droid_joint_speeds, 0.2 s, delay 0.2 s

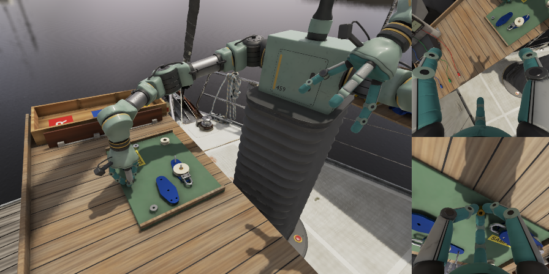R joints 74 29 -78 56 -136 104 -82, 630 -272 891, 0 0 -100, -25 -97 0, 9, tips 0 -12 146, 12 6 146, -11 6 145. L joints 104 52 -46 141 -118 125 -63, 358 182 1256, 52 -28 -81, -39 -92 7, 142, tips 0 82 147, 71 -41 147, -71 -41 147. Torso joints 416. Base. Camera 870 279 1465, -62 -54 -57, -68 73 5

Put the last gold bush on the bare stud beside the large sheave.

[0.11, 0.53, -0.16, 1.30, 0.13, 0.11, -0.44, 1.00, 0.000, 0.000, 0.000, 0.000, 0.000, 0.000, 0.000, 0.000, 0.000, 0.00, 0.00, 0.00, 0.00, 0.00, 0.00, 0.00, 0.00, 0.000, 0.000, 0.000, 0.000, 0.000, 0.000, 0.000, 0.000, 0.000, 0.000, 0.000, 0.000, 0.00]
